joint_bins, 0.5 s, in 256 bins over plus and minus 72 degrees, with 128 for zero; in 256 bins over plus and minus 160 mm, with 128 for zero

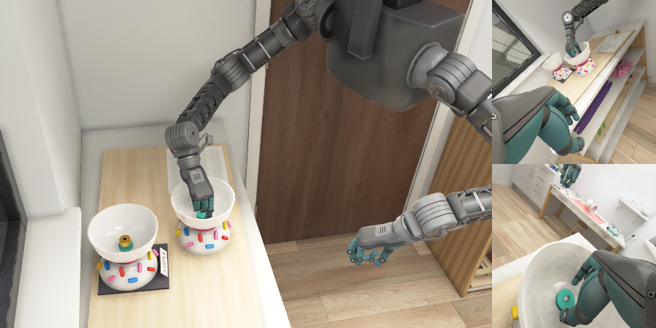R joints 46 25 -52 74 76 -65 -51, 579 -71 126, 1 1 -100, 18 98 1, 33, tips 16 11 124, 16 73 126, 7 44 64, -10 42 57. L joints -26 65 19 118 88 -63 -39, 405 374 212, 0 0 -100, -62 79 0, 30, tips 15 -25 124, 23 -69 126, 6 -69 125, -10 -40 66. Torso joints 458. Base. Camera 1194 831 1183, -50 -59 -63, -78 62 4

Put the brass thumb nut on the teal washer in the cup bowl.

135 132 131 140 129 118 139 76 128 133 128 127 127 128 128 128 133 128 127 133 128 128 128 128 128 128 128 79 128 128 128 128 128 128 128 128 128 128 128 128 128 128 128 128
